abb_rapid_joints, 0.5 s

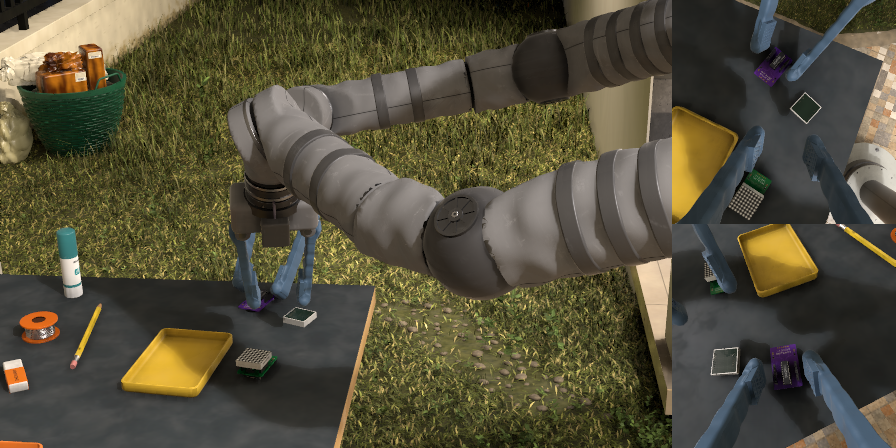R joints 62 35 -66 50 -94 78 -97, 691 -234 828, 16 63 -76, 97 -25 0, 42. L joints 65 -5 -58 52 87 -96 1, 641 -129 868, 9 -33 -94, -97 -26 -1, 44. Camera 318 1088 1461, 18 -91 -37, -98 -19 -3
T_ROB_R: MoveAbsJ [62.2,35.4,-65.9,50.3,-94.0,78.1,-97.2], vmax, fine, tool0;
T_ROB_R: g_MoveTo 41.9;
T_ROB_L: MoveAbsJ [64.6,-5.5,-58.1,52.0,87.1,-96.1,1.0], vmax, fine, tool0;
T_ROB_L: g_MoveTo 43.8;

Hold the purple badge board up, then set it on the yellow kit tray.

T_ROB_R: MoveAbsJ [55.8,34.4,-56.1,40.5,-79.8,82.5,-117.4], vmax, fine, tool0;
